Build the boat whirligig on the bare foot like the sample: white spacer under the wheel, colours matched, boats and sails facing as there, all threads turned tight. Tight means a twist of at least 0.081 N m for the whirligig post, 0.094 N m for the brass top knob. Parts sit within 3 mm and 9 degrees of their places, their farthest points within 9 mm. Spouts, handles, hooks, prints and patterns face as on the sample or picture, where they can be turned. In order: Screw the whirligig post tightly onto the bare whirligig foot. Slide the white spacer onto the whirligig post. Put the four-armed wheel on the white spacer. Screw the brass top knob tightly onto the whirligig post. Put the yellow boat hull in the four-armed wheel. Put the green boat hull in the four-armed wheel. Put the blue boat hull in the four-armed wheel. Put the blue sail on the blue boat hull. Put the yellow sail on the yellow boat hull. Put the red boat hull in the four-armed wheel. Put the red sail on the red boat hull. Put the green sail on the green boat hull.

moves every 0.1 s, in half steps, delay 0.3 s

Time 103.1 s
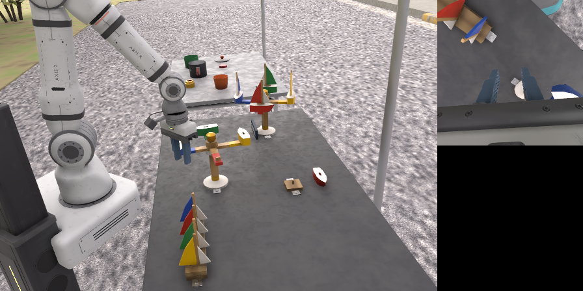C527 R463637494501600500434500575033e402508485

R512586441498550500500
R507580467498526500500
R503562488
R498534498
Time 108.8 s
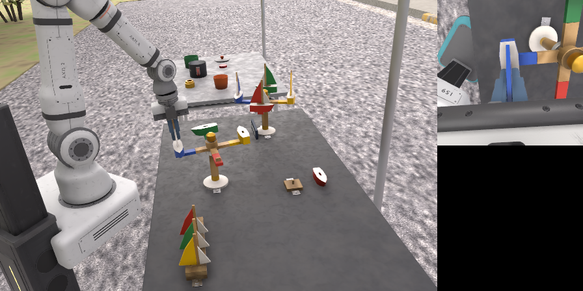C527 R455634531507600501598493519005e401508490

R502528502
hold
hold
R502520500
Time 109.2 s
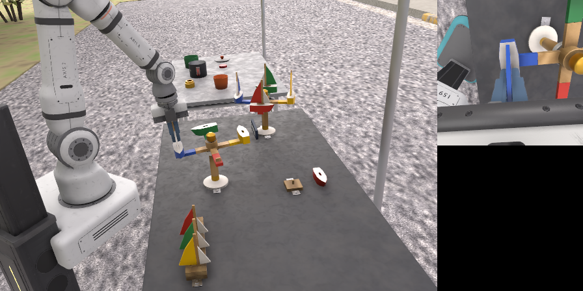C527 R455635531508600501598492519005e402508491

R500514500
R500518500
R500526500
R502532500
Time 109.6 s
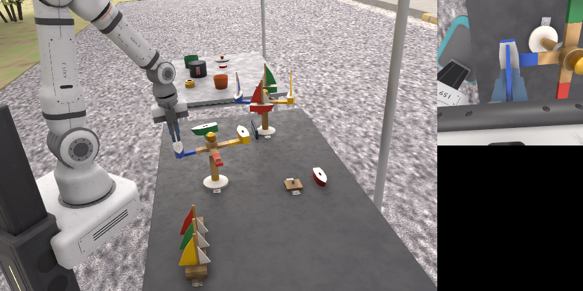C527 R455635531507600501598492519005e402508491

R502534500
R502536500
hold
hold
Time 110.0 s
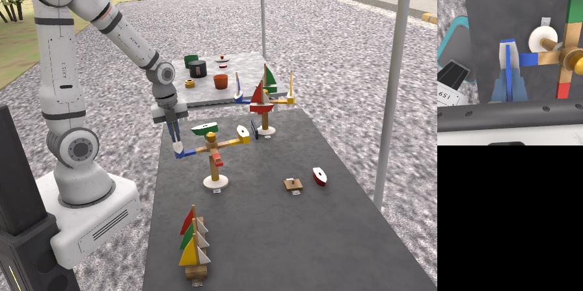C527 R455635531508600501598492519005e402508492

R502524500
R500516500
R500522500
R500530500
R502536500
R502540500
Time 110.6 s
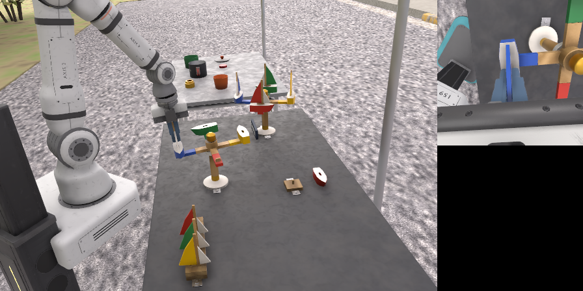C527 R455635531508600501598492519005e401508491

R502540500498500504500
R504502502500500500500
hold
hold
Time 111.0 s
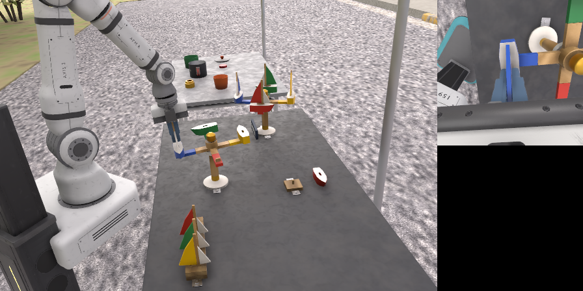C527 R455635531508600501598492519005e402508492

hold
hold
R506500503499500508500
R506496503497502514525
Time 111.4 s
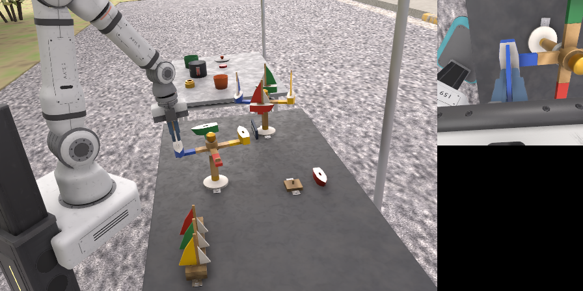C527 R455635531508600501598492519005e401508491

R506496503497502512500
hold
hold
hold
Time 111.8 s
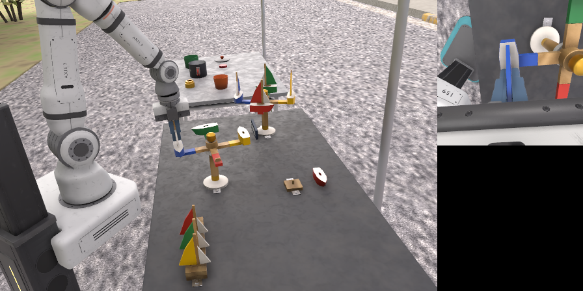C527 R456634531503600500598498518005e403508492

hold
R500498500500500500504
R500482500
R500460500
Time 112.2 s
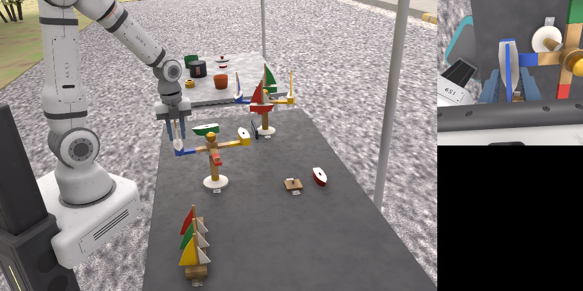C527 R456634531501600499598499518030e404508493

R500432500
R501414494
R503416472502504500500
R508432444504510500500
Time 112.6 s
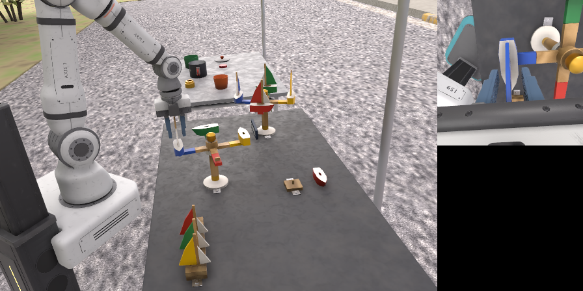C527 R456630531501600500598499518034e401508491

R511460413508526501500
R515488391512542501500
R516508381514554499500
R518518379514560497500
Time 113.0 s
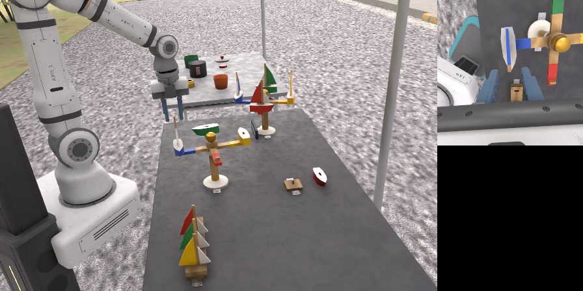C527 R457613526501600501599499515034e389507482

R520524379515562495500
R520526379515562493500
R522530380515562491500
R520534379513562489500
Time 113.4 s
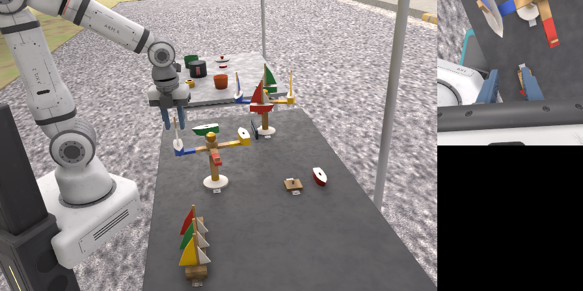C527 R460613502503599511598499479034e379508481

R522540380511562489500
R522542382511562487500
R522548382509562487500
R522552382508562485500
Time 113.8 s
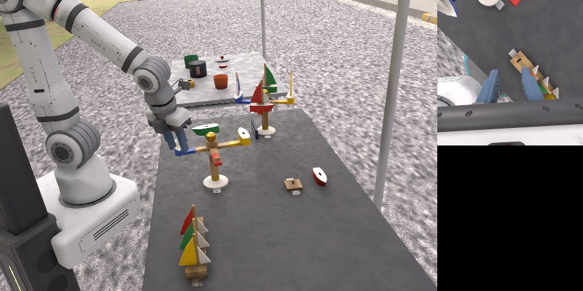C527 R464618477516597519580499440034e382507485

R522560384506562484500
R521566390504562484500
R516576403501552486500
R510584421501538490500
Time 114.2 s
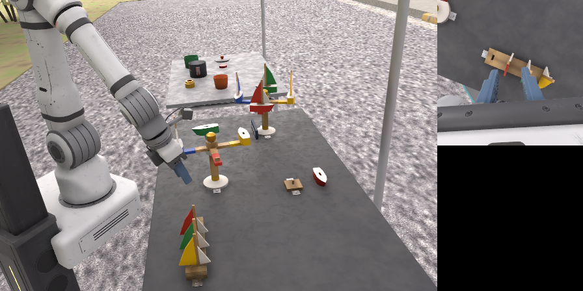C527 R469628453533593517547499412034e395507480

R505590450501522494500
R502588476498512498500
R499572494
R498550498
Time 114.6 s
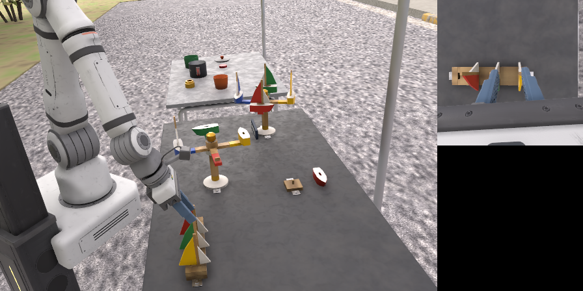C527 R472642433546589505512500401034e411511464

R498526500
R498510500
hold
hold
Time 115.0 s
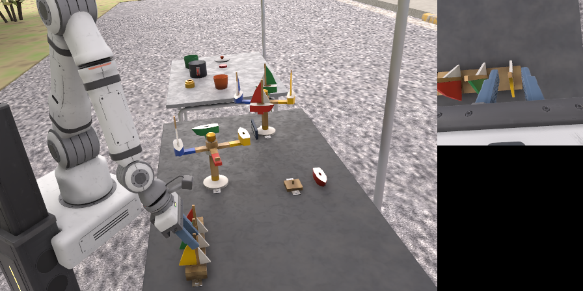C527 R472657429547588503507499400034e423518451

R500514500500500502500
R498530500
R498540498
R500540498500500500482
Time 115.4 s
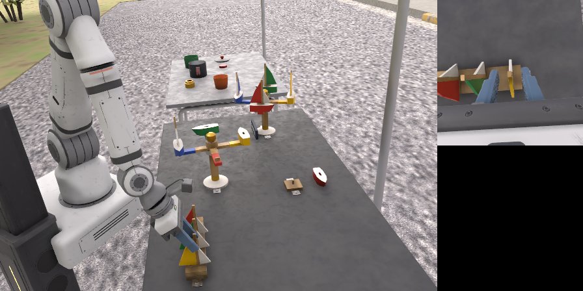C527 R472658429547588502507499400034e424519450

R500532500
R500524500500500500466
R500514500
R500506500
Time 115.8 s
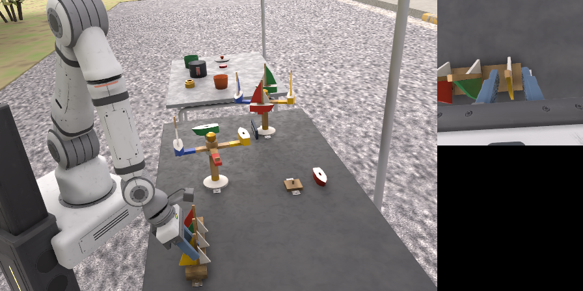C527 R472666429547588503507499400034e429523444

hold
hold
hold
R500498500
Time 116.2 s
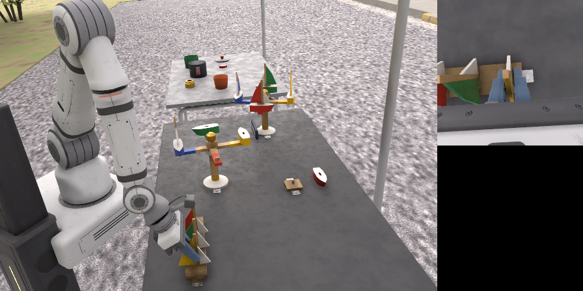C527 R472669429547588503507499400006e432526441

R500482500
R500462502
R504440504500498500500
R511424509500494500500
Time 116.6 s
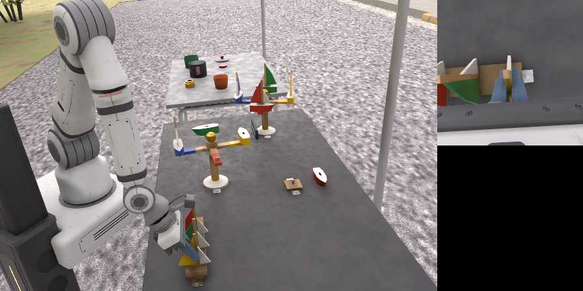C527 R472669429547588503507499400005e432526441

R526416521500486500500
R539412536500476500500
R553414556502464500500
R563420571502456500500
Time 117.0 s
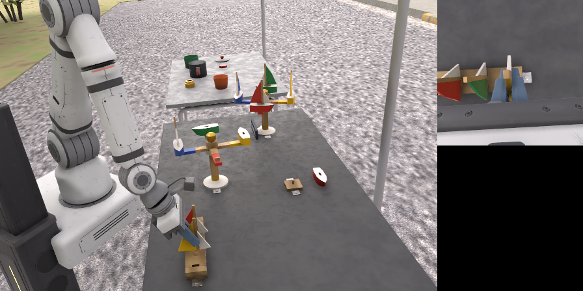C527 R473656430547588504510499401005e424518450

R566430583502452500500
R567438591502450500500
R564446599504448502500
R564454605504448502500
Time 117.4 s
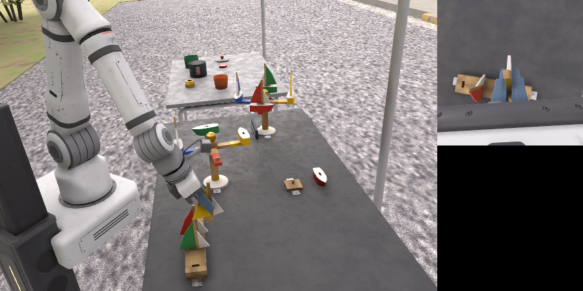C527 R485638443544589516536499407005e415512465

R559462608504448500500
R553466614504448500500
R547470617502448500500
R544474621502450500500
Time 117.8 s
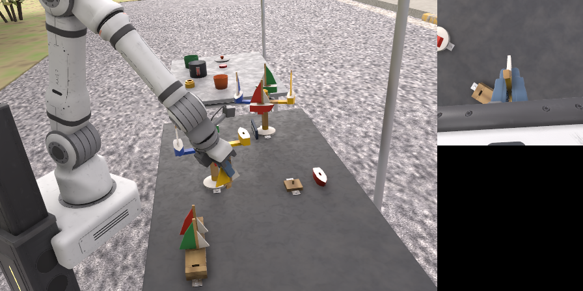C527 R499627463534589531567500426005e416511471

R538480622504450500500
R532484624504448502500
R523490627504448502500
R517494628502448502500
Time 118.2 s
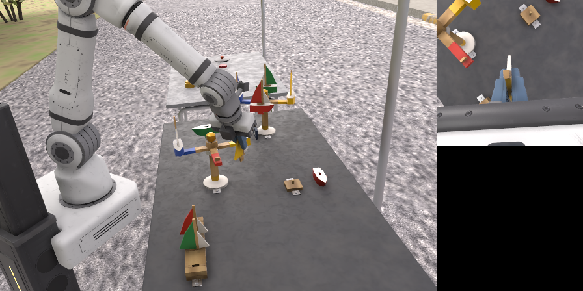C527 R508621487520589541589501454005e422512476

R511498630502450502500
R505504627502452502500
R498512622502460500500
R493518610502472500500
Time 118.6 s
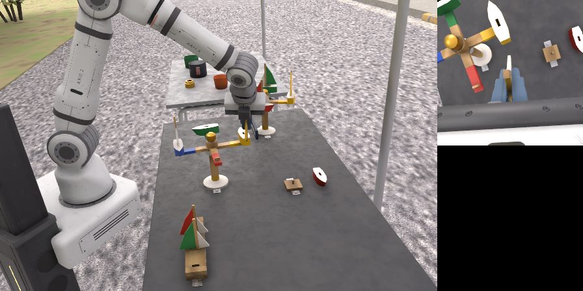C527 R513619513502589545599503489005e432516483

R492524582502484500500
R493528550
R496518522
R497506506502500500500
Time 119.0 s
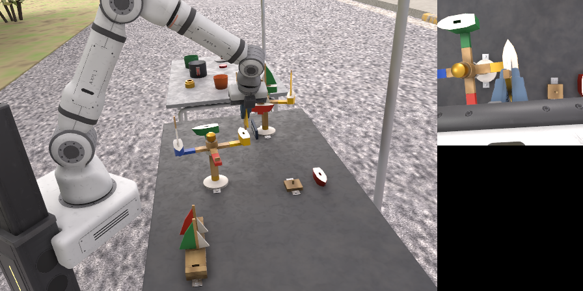C527 R513621537490589544599504515005e440520493

hold
hold
R500510500
R500518502
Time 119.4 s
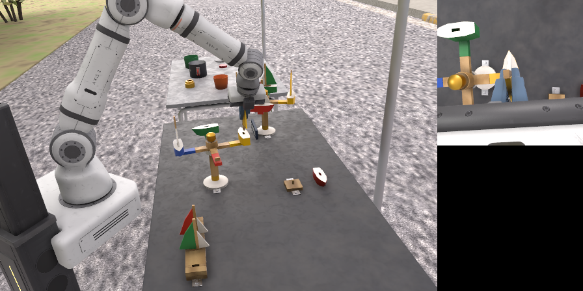C527 R512624542489589545599504516005e442522496

R500520502500500502500
R498514500
R498512498
R500514498
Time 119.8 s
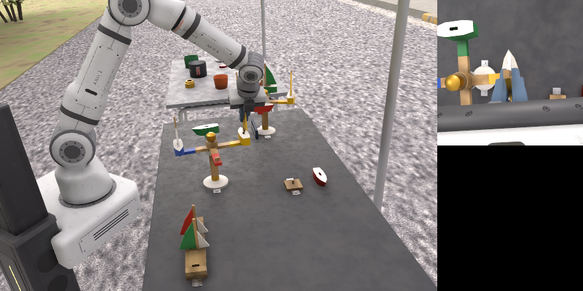C527 R512627542489589545599504516005e443523497

R502516498
R500516500
R500514500
hold
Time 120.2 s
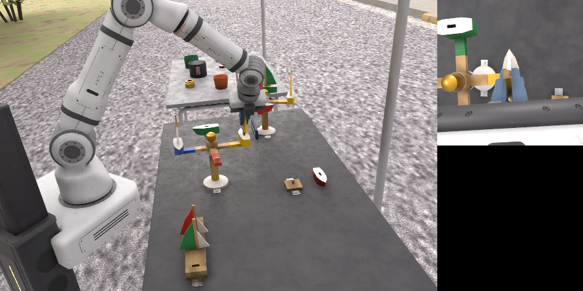C527 R512630542488588545599505516005e445524497

hold
hold
R500516500
R502524500498500502500
R502528500
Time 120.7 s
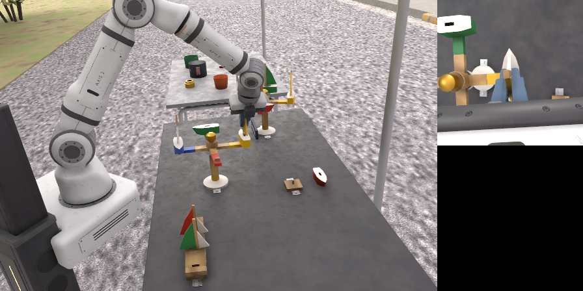C527 R512631542488588545599505516005e446524497

R500526502
R500522502
hold
hold
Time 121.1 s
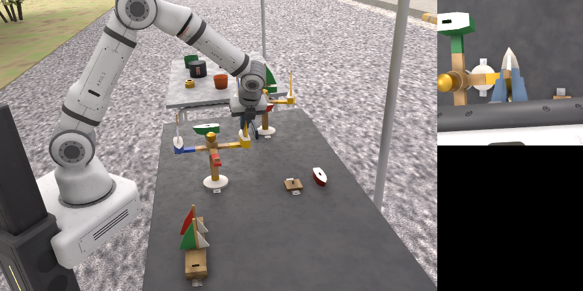C527 R512633541488589545599506516005e447525497

R498504500501502492500
R496490498501504486525
R496490498501504488500
hold
R500498500
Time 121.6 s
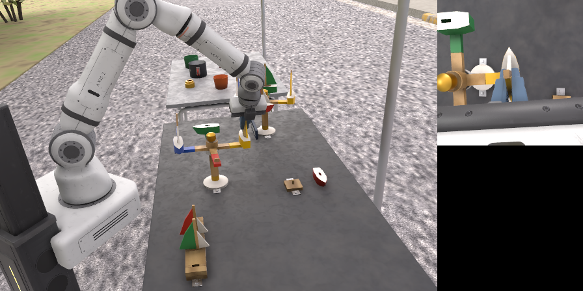C527 R512633541489589545599504516005e446525497

hold
hold
R500496500500500500525
R500480500
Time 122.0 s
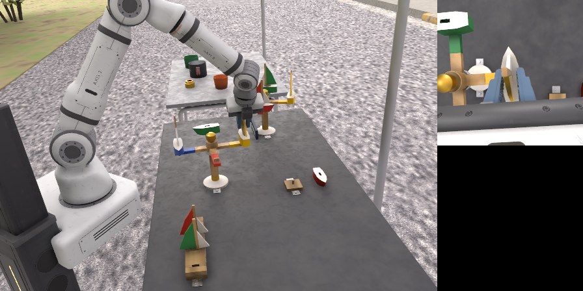C527 R511632541495589546599499514023e443523496

R500458500
R500432500
R502416496
R516426478
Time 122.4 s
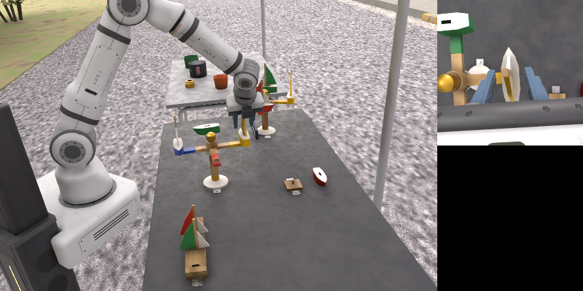C527 R511630541495589546599499514047e442522496

R533452453496500500500
R555498435490502499500
R569534433486502499500
R577560437482502498500
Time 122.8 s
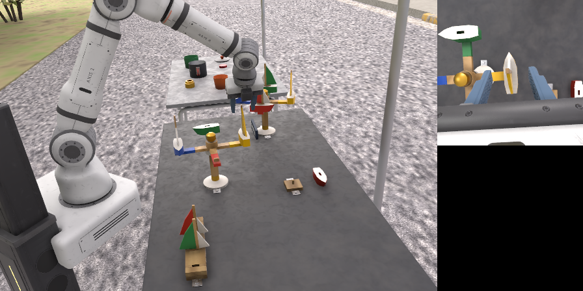C527 R512615539495589545599498514055e436518494

R582568444480502498500
R583572456480502498500
R584574468480504498500
R585578478480504496500
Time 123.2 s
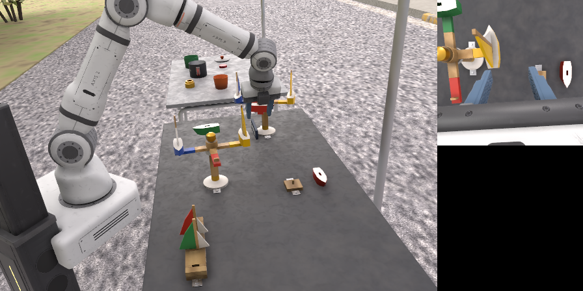C527 R526619526496593537599499513055e445523492

R584580488480502496500
R583580498480502496500
R584580508480502496500
R581580518480502496500
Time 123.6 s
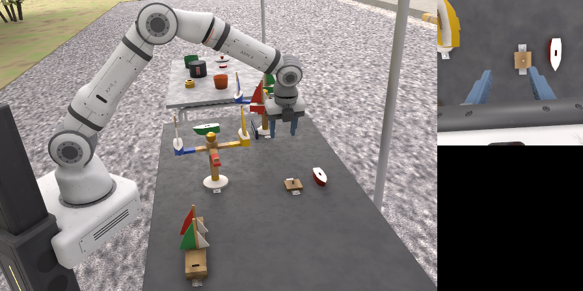C527 R543635518498597524599500511055e461536493

R578582524480502498500
R571582529482504498500
R563578532486502497500
R543564528492500497500
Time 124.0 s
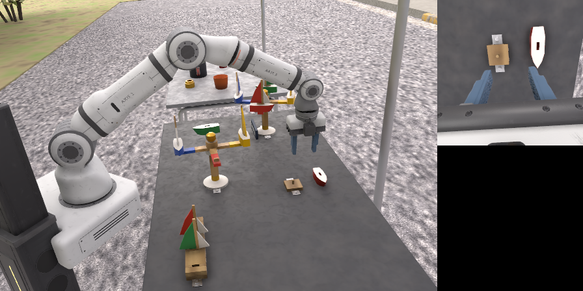C527 R560651519499599510600500510055e476556498

R526548519496500498500
R511526509
R504508504
hold
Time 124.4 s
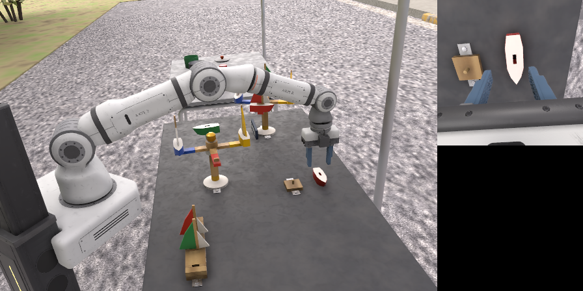C527 R573667524500600500600500508055e485581505

hold
R500514502
R500530502
R500542500
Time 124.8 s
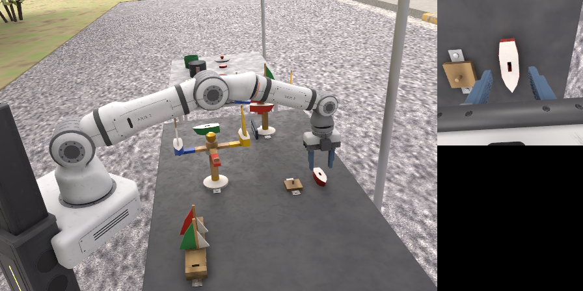C527 R574670526501600499600499508055e486586506

R500542500500500500488
R498534500
R498524500500500500460
R500514500500500500460
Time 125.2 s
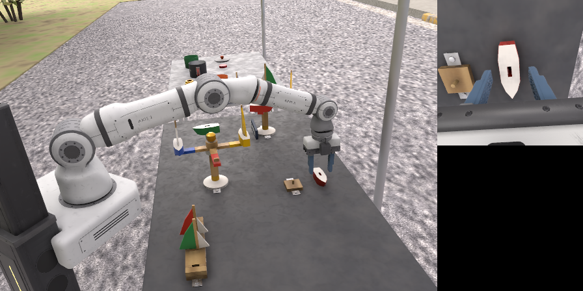C527 R574675526501600500600499508055e487589506

R502506500500500500460
R500502500500500500467
hold
hold
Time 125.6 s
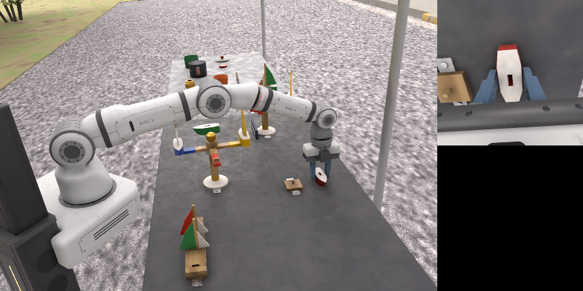C527 R574681526501600499600499508033e488592506

R500498498
R496484496
R491464489500498500500
R473442469500488498500
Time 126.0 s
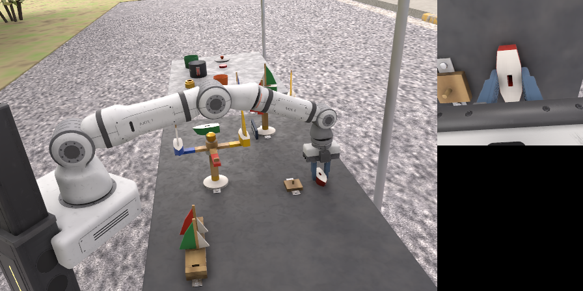C527 R574681526501600499600499508031e488593506

R451434449500474498500
R432428439500458500500
R420432438500446500500
R411436441500438500500
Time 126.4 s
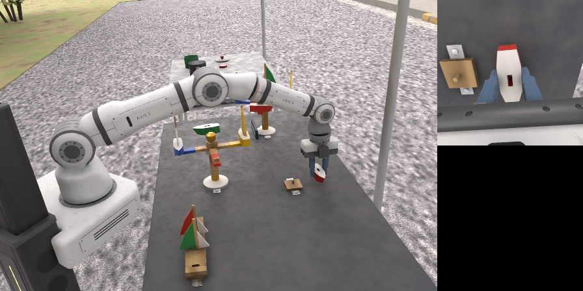C527 R570673522502600500599499514031e486583505

R405436446500436500500
R400438452500436500500
R396442459500436500500
R393444469500436502500
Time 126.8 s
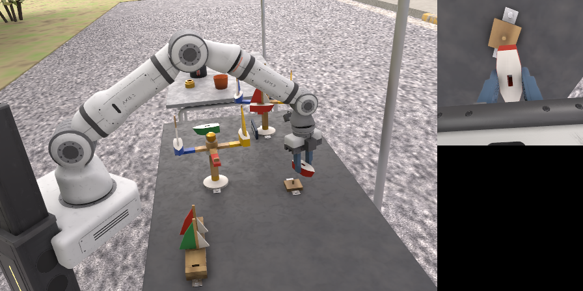C527 R554659509503600500586497551031e475555498

R390444477500436502500
R387448487502436502500
R384452494502436502500
R383456506502436500500
